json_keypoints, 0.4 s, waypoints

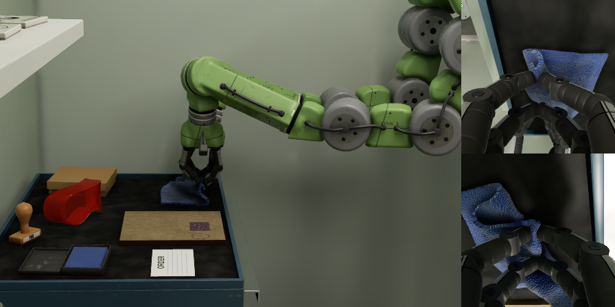R 621 -76 24, 16 31 -93, -98 19 -11, 1, tips 18 -12 146, 18 5 147, -18 5 147, -18 -6 147. L 602 20 66, 4 -34 -94, 100 9 0, 1, tips 18 7 147, 18 -10 148, -18 -5 147, -18 5 147. Camera 483 1643 518, 3 -97 -24, -100 -4 2
{"right": {"points": [601.0, -113.7, 136.1, 631.2, -77.9, 25.1, 610.3, -73.9, 22.8], "thumb": [18.2, -12.2, 145.6], "index": [18.4, 5.2, 146.7], "middle": [-18.4, 4.6, 147.2], "ring": [-18.4, -5.7, 147.2]}, "left": {"points": [598.0, 61.1, 179.0, 612.5, 20.6, 66.5, 592.0, 18.8, 66.4], "thumb": [18.1, 6.7, 146.9], "index": [18.4, -9.9, 147.7], "middle": [-18.4, -4.7, 147.0], "ring": [-18.4, 4.6, 147.0]}}

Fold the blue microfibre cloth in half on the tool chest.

{"right": {"points": [593.6, -121.3, 156.2, 622.4, -85.0, 45.0, 602.9, -81.2, 43.0], "thumb": [18.2, 4.9, 137.5], "index": [18.4, -20.7, 131.1], "middle": [-18.4, -22.4, 130.3], "ring": [-18.4, 21.2, 130.5]}, "left": {"points": [598.6, 60.5, 178.9, 612.7, 20.1, 66.4, 592.8, 18.3, 66.3], "thumb": [18.1, -20.3, 130.9], "index": [18.4, 30.0, 121.7], "middle": [-18.4, 31.3, 121.1], "ring": [-18.4, -31.3, 121.1]}}
